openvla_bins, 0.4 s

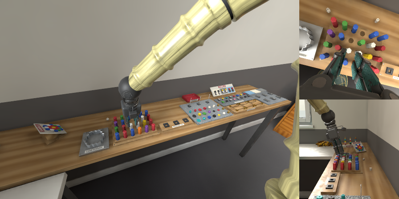R -94 111 590, -10 67 74, 95 -17 28, 26. Camera 511, 0 -85 -53

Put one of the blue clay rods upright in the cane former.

125 134 131 131 128 128 60
